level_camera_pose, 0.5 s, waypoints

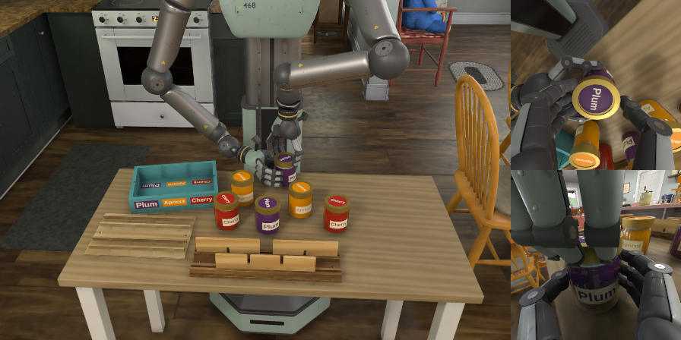R 83 860 1291, 80 8 -59, -59 0 -81, 63, tips 0 -43 145, 23 37 147, 0 38 147, -23 39 147. L 84 801 1294, -3 100 3, 65 4 -75, 68, tips 0 44 145, 23 -35 147, 0 -42 147, -23 -35 147. Base. Camera 1703, -1 55 84, 100 2 0
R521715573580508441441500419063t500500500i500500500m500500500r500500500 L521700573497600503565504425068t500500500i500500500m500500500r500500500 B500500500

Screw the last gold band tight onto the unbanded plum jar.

R521715573580508441441500419048t500537489i500479496m500479496r500478496 L521700573498600503564504423049t500458487i500518496m500525495r500520495
